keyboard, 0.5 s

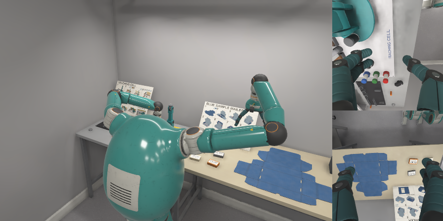R 438 538 1052, -1 100 0, -87 -1 49, 126, tips 0 -75 146, 12 74 147, -12 74 147. L -72 840 1500, -9 99 12, -60 4 -80, 59, tips 0 39 146, 12 -38 146, -12 -38 147. Base. Camera 985, 0 40 92, 100 -1 0

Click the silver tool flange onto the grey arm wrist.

B 16 63 0.1
